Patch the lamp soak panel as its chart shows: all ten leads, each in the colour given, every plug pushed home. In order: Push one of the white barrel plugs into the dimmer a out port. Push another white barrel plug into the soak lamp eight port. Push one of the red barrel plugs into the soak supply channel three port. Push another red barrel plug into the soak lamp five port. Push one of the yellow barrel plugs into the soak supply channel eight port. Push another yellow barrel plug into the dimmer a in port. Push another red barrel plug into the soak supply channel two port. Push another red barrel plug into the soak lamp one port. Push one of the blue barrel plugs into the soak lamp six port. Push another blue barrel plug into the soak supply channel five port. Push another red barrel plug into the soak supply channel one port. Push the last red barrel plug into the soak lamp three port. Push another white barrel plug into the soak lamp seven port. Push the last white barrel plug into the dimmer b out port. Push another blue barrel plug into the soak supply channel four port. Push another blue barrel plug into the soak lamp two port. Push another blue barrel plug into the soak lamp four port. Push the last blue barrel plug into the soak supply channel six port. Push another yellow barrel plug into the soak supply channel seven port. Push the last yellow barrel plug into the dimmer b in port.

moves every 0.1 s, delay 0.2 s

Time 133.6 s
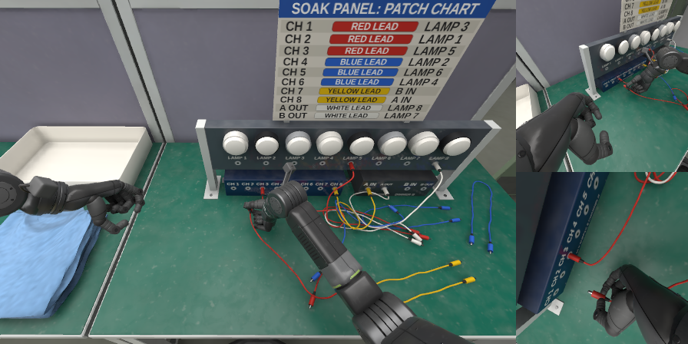C547 R491659354419546536551586504000t518535606i519556607m506545563r490544555l478542551e559628268 L431616318546586479468494405013t517473606i518434608m506457575r490460566l478461560e368583235 E500547

R501507511
R501502504
Rt502515492i503486490
Rt501510495i502489494m500500499l500501499
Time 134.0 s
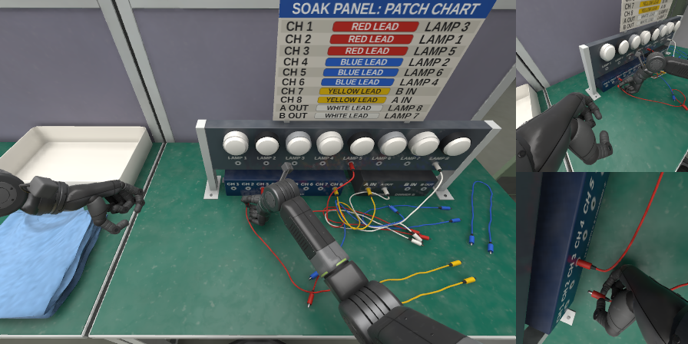C547 R489663361420543541547588499000t518535605i519556607m506545563r490544555l478542551e553626272 L432616318546586479468494405013t517473606i518434608m506457575r490460566l478461560e368583235 E500547

Rt501507496i501492495
Ri501491495
Rl500499501
hold
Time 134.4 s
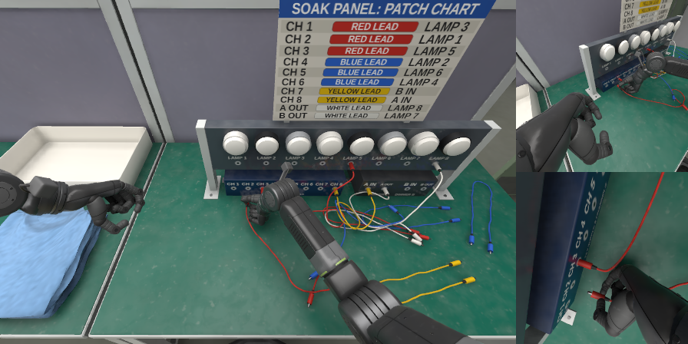C547 R489663362420543541547588500001t518535606i520556608m506545562r490544555l478543550e553625273 L432616318546586479468494405013t517473606i518434608m506457575r490460566l478461560e368583235 E500547

hold
hold
hold
R502500506498501500500
R502500512497502500500
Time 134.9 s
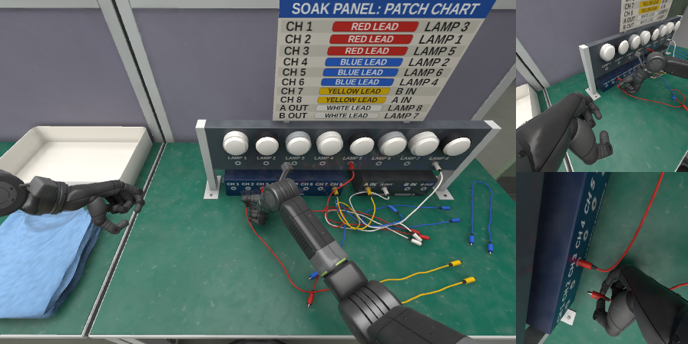C547 R489663361420543541547588500001t518535606i520556608m506545562r490544555l478542551e553626273 L432616318546586479468494405013t517473606i518434608m506457575r490460566l478461560e368583235 E500547

R502499517e499488518
R501499516499501500500t500510496m500500501r500499501l501500500e504487519
R502498514t500511495i501489494
R500498510t501513494i501487493
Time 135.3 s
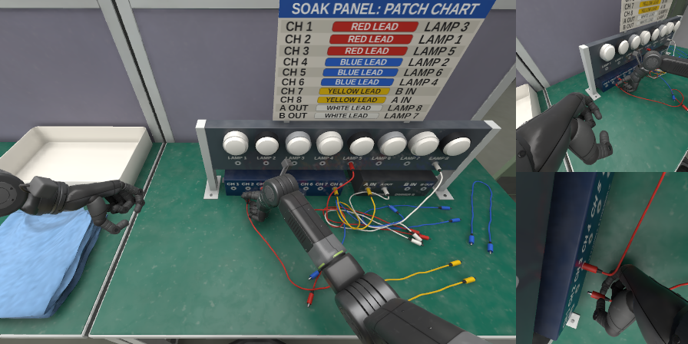C547 R489664365420544541547588496001t518535606i520556608m506545562r490544555l477542551e552623277 L432616318546586479468494405013t517473606i518434608m506457575r490460566l478461560e368583235 E500547

R499498507t502515492i501486491
R499497506t502517490i501484489
R500497505t503519489i502482488
R500497505t503521487i503480486
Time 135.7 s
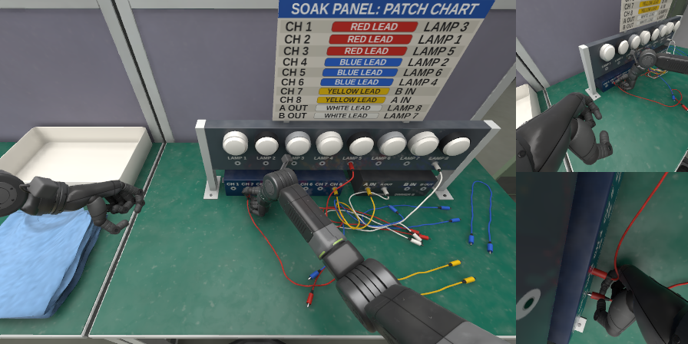C547 R490664370421545542547588495001t517535606i520556608m506545563r490543556l478542551e552620281 L431616318546586479468494405013t517473606i518434608m506457575r490460566l478461560e367583235 E500547

Rt504521487
hold
hold
hold
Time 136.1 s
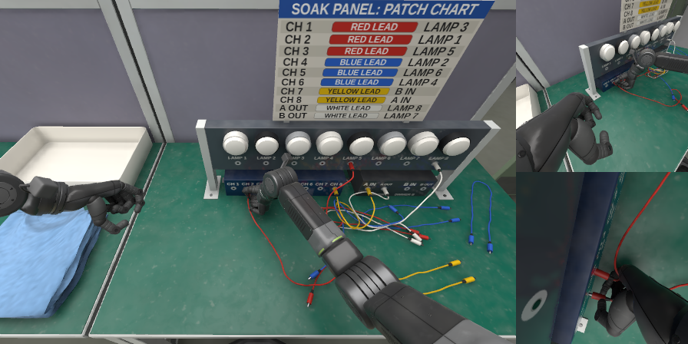C547 R490664371421545542547588495000t516535606i519556608m506545563r490543556l478542551e552619282 L431616318546586479468494405013t517473606i518434608m506457575r490460566l478461560e368583236 E500547

R498497504499501500500
R497496505498502500500e500494508
R498496506498503501500e501493510
R499496508499503501500e501492510
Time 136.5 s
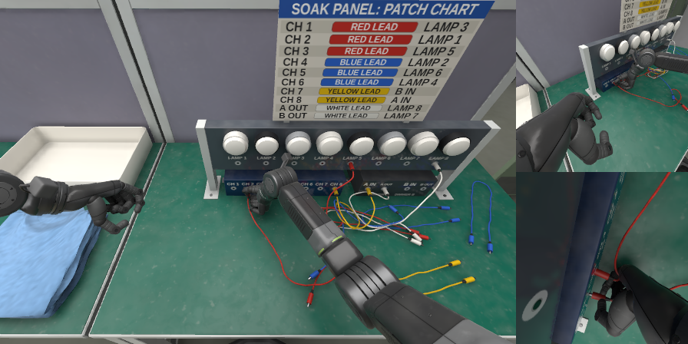C547 R490664371421545542547588494000t516535606i519556608m506545563r490543556l478542551e551619283 L431616318546586479468494405013t517473606i518434608m506457575r490460566l478461560e368583236 E500547

R499496509499502500500
R499496510500500500500
R499496511
R499496512
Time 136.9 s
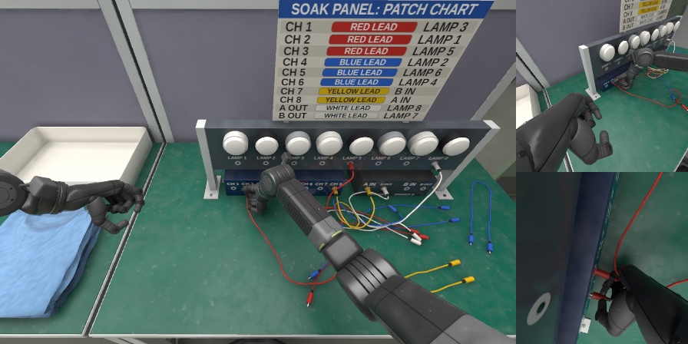C547 R489663372423546544547588490000t515536606i519556608m506545563r490543556l478542551e552617285 L431616318546586479468494405013t517473606i518434608m506457575r490460566l478461560e367583236 E500547

R499496512
R499496509
hold
hold
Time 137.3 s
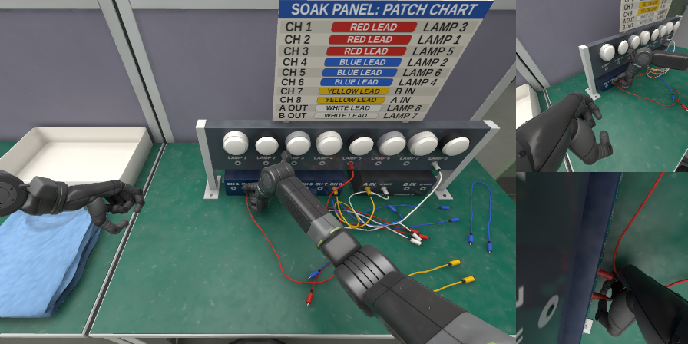C547 R489663374423546544547588489000t515536606i519556608m506545563r490543556l478542551e551616287 L431616318546586479468494405013t517473606i518434608m506457575r490460566l478461560e367583236 E500547

hold
R500497504t505518489i504482487m500499501l500500501
R501498500t504509496i502493494m500499505r500498503l500500503
R501499499t502497501i499506499m500498508r500499505l501498506
R501499498t502493500i499510499m500500506r500498506l501498507
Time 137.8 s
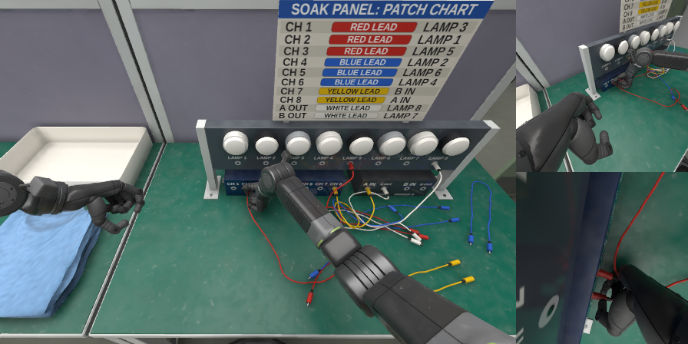C547 R489663374423546544547588490000t515536606i519556608m506545563r490543556l478542551e551616286 L431616318546586479468494405013t517473606i518434608m506457575r490460566l478461560e368583236 E500547

R501498490t501491500i498511500m500500506
R501497478t501493501i498508501m500500505r500500502l500499503
R500492464500500499500t500497500i498505500r500500502
R502484458500498497500i500499500m500500501r500500502e517516478
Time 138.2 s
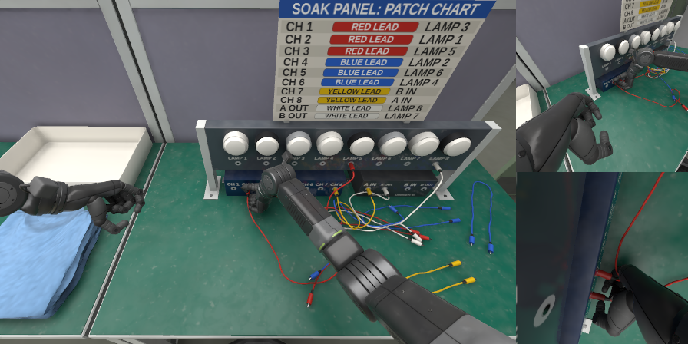C547 R490663371423546544547588490010t517529606i518565607m506544571r490540562l479540558e553618284 L432616318546586479468494405013t517473606i518434608m506457575r490460566l478461560e368583235 E500547

R512473460499492493500t499501500r500500502e524508488
R523464467499485489500t500501500r500500502e529498500 L503499499500501500500
R531462476501480487500e533491508 L512503498500505500500
R535465481502476487500 L523508496501511501500
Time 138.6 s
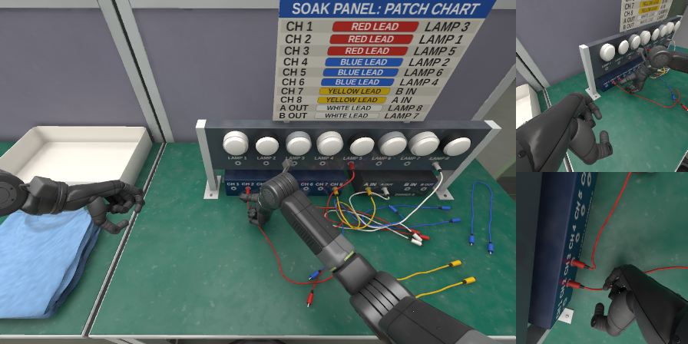C547 R491657356424550541551585492014t517527606i517568607m506544574r490540565l478539559e560624276 L432616318546586479468494405013t517473606i518434608m506457575r490460566l478461560e368583236 E500547

R537469483503475488500 L536513493501517501500
R537471484504475488500 L546515491501521501500
R536476484505475489500 L553518490502525501500
R536478484506475489500 L556519489502527501500
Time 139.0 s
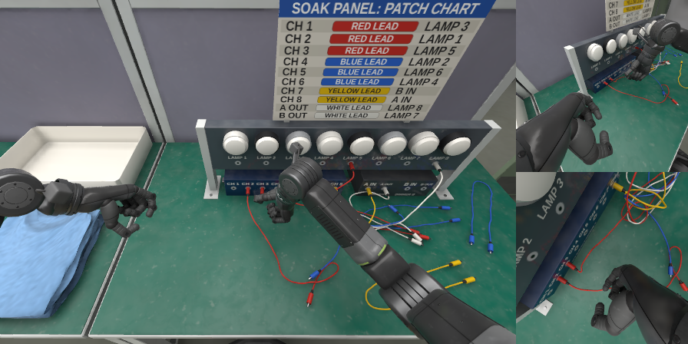C547 R504643346425563520565575512013t517527606i517567607m506544574r490540566l478539559e574619279 L439619316542587473455494411013t517473606i518434608m506457575r490460566l478461560e370588240 E500547

R535482484507475490500 L557520488502528500500
R535484485509475491500 L557520488502527500500
R535487485509475493500e542481487 L557520488502527500500
R535488484510475493500 L558520487502528500500
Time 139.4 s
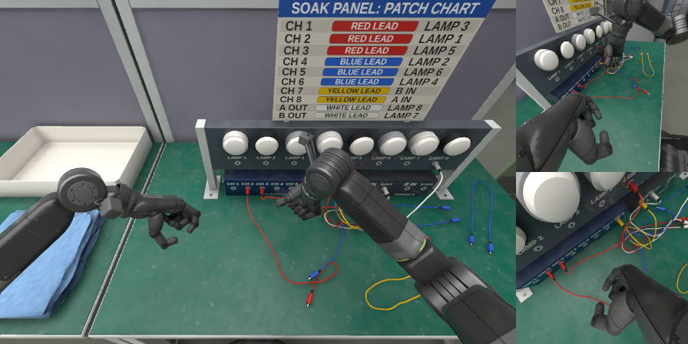C547 R519635339432573500567562541013t517527606i517567607m506544574r490540566l478539559e589613279 L461627311529588462426495433013t517473606i518434608m506457575r490460566l478461560e382602255 E500547

R535489484511476494500 L558520487503528500500
R535489484511476495500 L558520487503527499500
R534488484511476497500 L557520487502527499500
R533487484512475498500 L556520487502527499500
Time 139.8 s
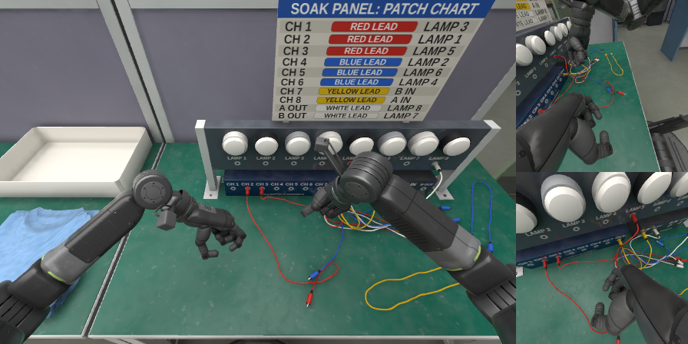C547 R533631332442581489553547570013t517527606i517567607m506544574r490540566l478539559e605606272 L483636306512589456406497467013t517473606i518434608m506457575r490460566l478461560e399612269 E500547

R533487484512475499500 L556520487502527499500
R532486484512476500500 L555520487502527499500
R532485484512476501500 L555522487502527498500
R531484484512475502500 L553524488502526498500
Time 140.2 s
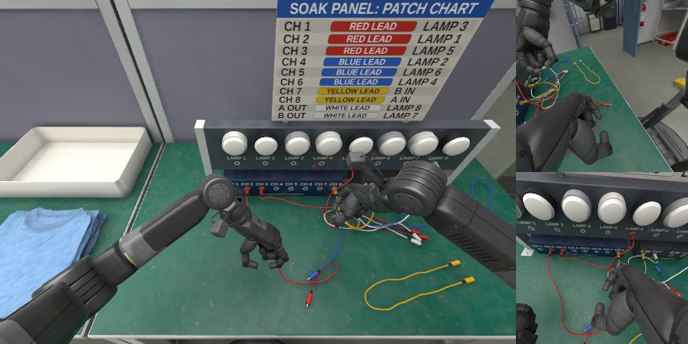C547 R545627327449585484530534589013t517527606i517567607m506544574r490540566l478539559e621595258 L503644301498590456400498500013t517473606i518434608m506457575r490460566l478461560e422616282 E500547

R531484485511476503500 L543527489502521498500
R529484486510477504500 L531529491502515499500e541490508
R524485488509480504500 L517528495501509499500e524490508
R518487492507485504500 L506522499501504499500e512492507
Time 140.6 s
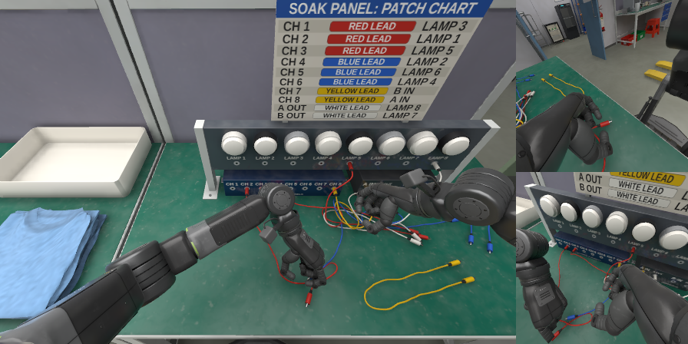C547 R560621320454587481492517598013t517527606i517567607m506544574r490540566l478539559e633575243 L526655296483591462409499540013t517473606i518434608m506457575r490460566l478461560e447614288 E500547

R510492496504492503500 L501513500e504497502
R503496499502497501500
hold
hold
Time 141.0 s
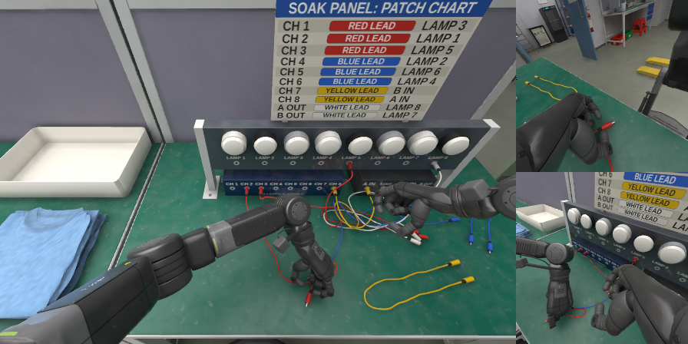C547 R568616316454586480470506595013t517527606i517567607m506544574r490540566l478539559e636556237 L531665295480591464412500548013t517473606i518434608m506457575r490460566l478461560e454611290 E500547

hold
hold
R497499500 L498499500
R496499500 L497499500
hold
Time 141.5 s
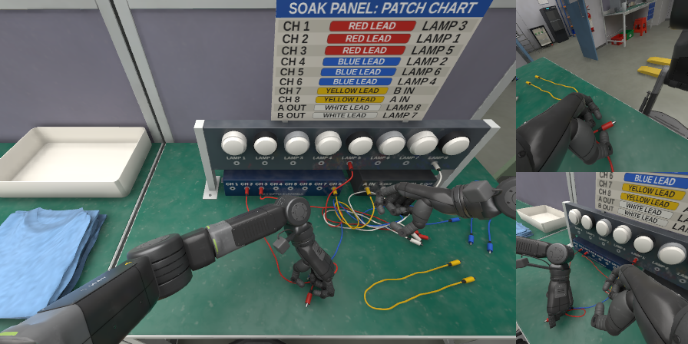C547 R568616316454587480470506595013t517527606i517567607m506544574r490540566l478539559e636556237 L531665295480591464412500548013t517473606i518434608m506457575r490460566l478461560e454611290 E500547

hold
L499499499
hold
L501504498
L505513496e508497501
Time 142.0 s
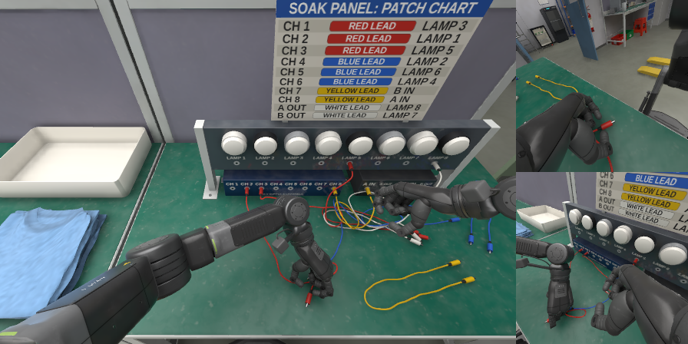C547 R568616316454586480470506595013t517527606i517567607m506544574r490540566l478539559e636557237 L531665295480591464412500548013t517473606i518434608m506457575r490460566l478461560e453611290 E500547

L507518495e510495503
L505518496e509494504
L503514497e507496502
L501511499e506497501
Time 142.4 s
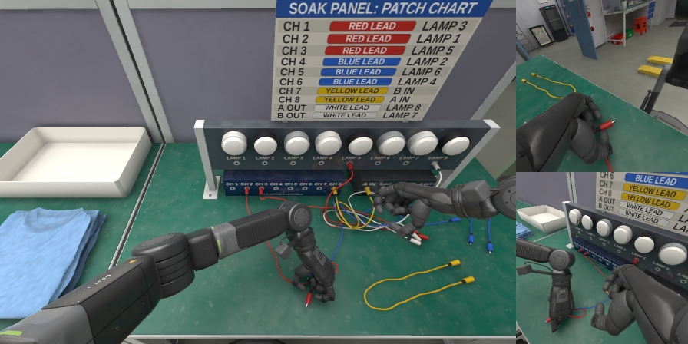C547 R568616316454587480470506595013t517527606i517567607m506544574r490540566l478539559e636557237 L533670294480591464412500548013t517473606i518434608m506457575r490460566l478461560e456610291 E500547

L500507500e504498501
hold
Li499499500
hold
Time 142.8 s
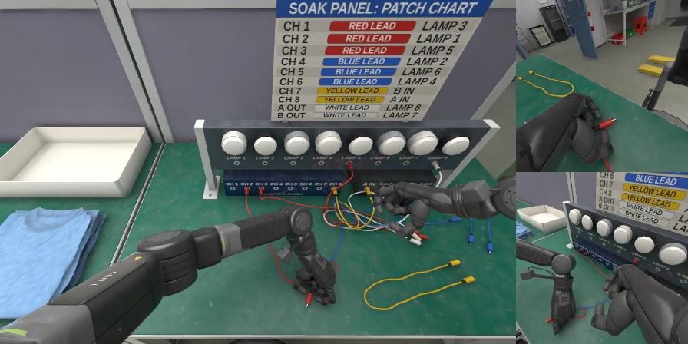C547 R568616316454587480470506595013t517527606i517567607m506544574r490540566l478539559e636557237 L534674294481591464412500548013t518473606i518434607m506457575r490460566l478461560e458609292 E500547

hold
Lt499495501i500504501
hold
L498503499
Li500505500
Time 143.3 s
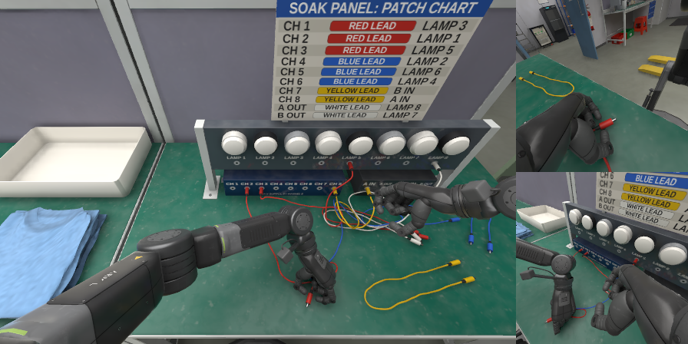C547 R568616316454587480470506595013t517527606i517567607m506544574r490540566l478539559e636557237 L534674294481591465412500548010t518471606i518436607m506457575r490460566l478461560e458609292 E500547

Lt499498500
Lt499498500i501504500
Lt499497501i501504501
Lt499497501i500504501
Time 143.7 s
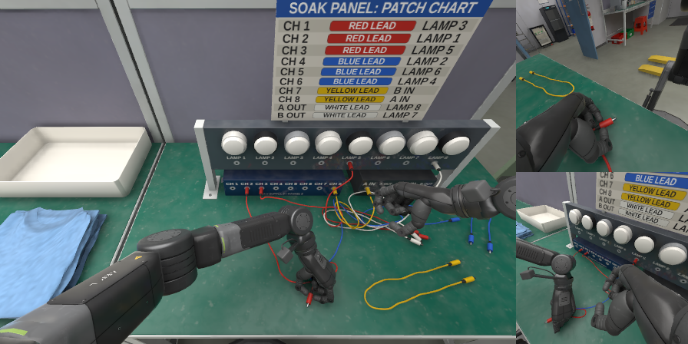C547 R568616316454587480470506595013t517527606i517567607m506544574r490540566l478539559e636557237 L534674294481591465412500548004t519468606i518441607m506457575r490460566l478461560e458609292 E500547

Lt499497499i500503499m500500499r500500499l500500499
Lt500489494i502510494m500500497r500500497l501500498
Lt501481489i503516489l501500497
Lt502480489i504518489m500500497r500500497
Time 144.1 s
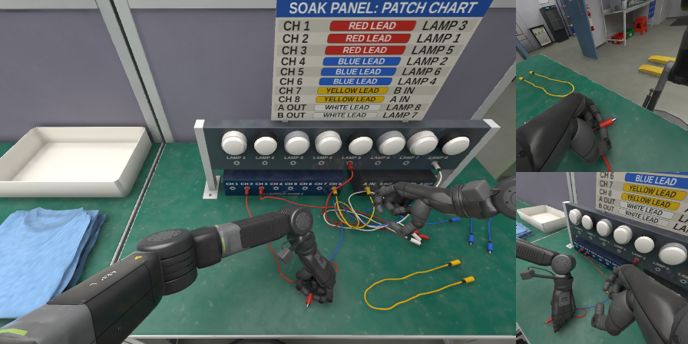C547 R568616316454587480470506595013t517527606i517567607m506544574r490540566l478539559e636557237 L534674294481591465412500548002t518466606i519443607m506457574r490460566l478461559e458609292 E500547

L498499499m500500497r500500497l501500497
L498494499500499500500m500500497r500500497
L496486502500496501500m500500497r500500497l500500498e488494507
L494478505501491502500t502485491i503514491m500500497r500500497l500500498
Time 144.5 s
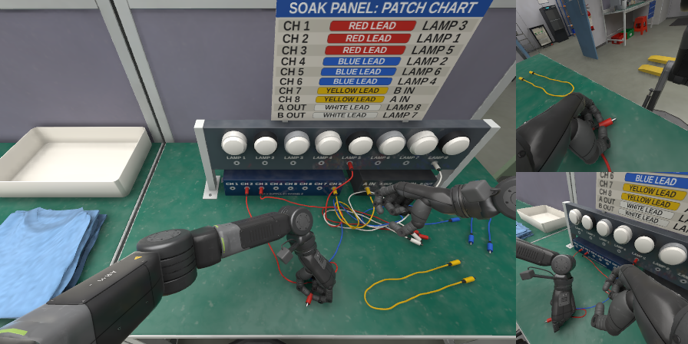C547 R568616316454587480470506595013t517527606i517567607m506544574r490540566l478539559e636557237 L534674294480591465412500548000t518465605i519444607m507456570r490460562l479461556e458609292 E500547

L491475510501485504500t501489494i502510494m500500497l500500498
L488476513501478505500t501492496i502508496m500500497r500499497l500499498
L485479516501474507500m500500497l500499498
L484483516501472507500t501488494i502511494
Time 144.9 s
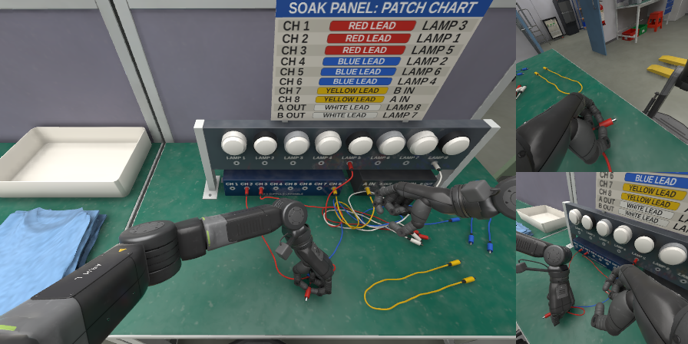C547 R568616316454586480470506595013t517527606i517567607m506544574r490540566l478539559e636557237 L531666296482591463406496534000t518465606i519444607m507456566r491460559l479461553e450606295 E500547

L485486517500472507500t502486493i502513492m500499498r499499499l500499499
L485488517499473507500t502484491i502515491e475491504
L485489517498473508500t502482490i503516490m500499499r499498499l500499499
L485490516498472508500t503480488i504518488
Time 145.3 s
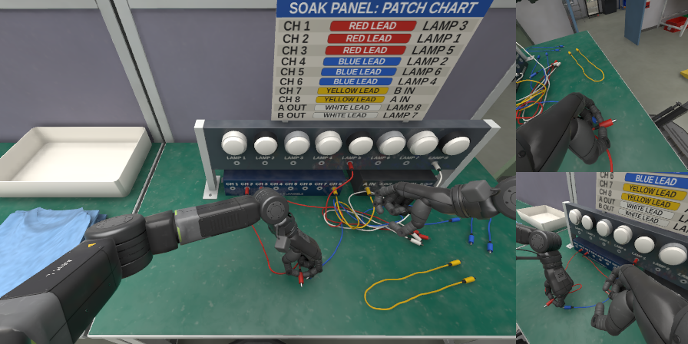C547 R568616316454586480470506595013t517527606i517567607m506544574r490540566l478539559e636557237 L526659303489590458401486495000t517465606i519444608m507456563r490459557l478459551e436604297 E500547

L485491516498473507500t503479487i504519487
L485492516497473506500r500499500
L485493516496473506500
L485493515495472506500t502483491i503516490r500499499l500499500
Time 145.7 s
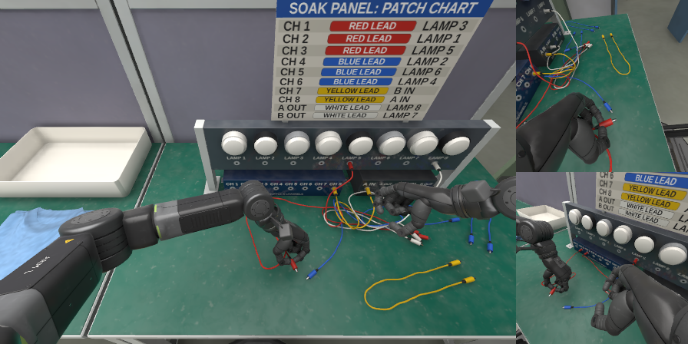C547 R568616316454586480470506595013t517527606i517567607m506544574r490540566l478539559e636557237 L521656309496588453410476463000t517464606i519444608m507455562r490458556l478459551e427601298 E500547

L485493516495472506500t501488494i502512493m500499499l500499499
L485494516495472505500t502490495i502510495
L485494516494473504500t502490495
L485495515493473504500m500500501l500500501e490497498
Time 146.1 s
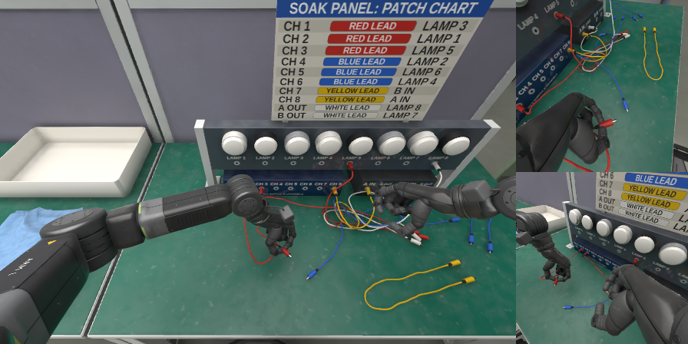C547 R568616316454586480470506595013t517527606i517567607m506544574r490540566l478539559e636557237 L515653317510585448437465431000t517465606i520444608m507454562r490457555l478458550e421600297 E500547

L485495515493473503500e491496499
L485495515494473503500
L485496515493473502500
L486496515493473501500
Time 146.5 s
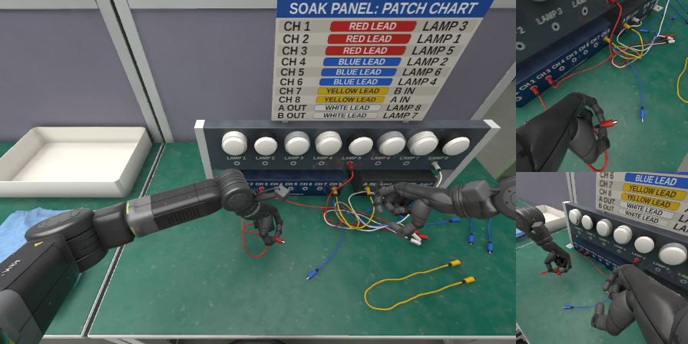C547 R568616316454587480470506595013t517527606i517567607m506544574r490540566l478539559e637557237 L510651323526581447469455416001t517465607i521444608m507454562r490457555l477458551e417599296 E500547

L486495515493473500500
L485495515493473500500
L485495515493473499500
L486495515493473498500
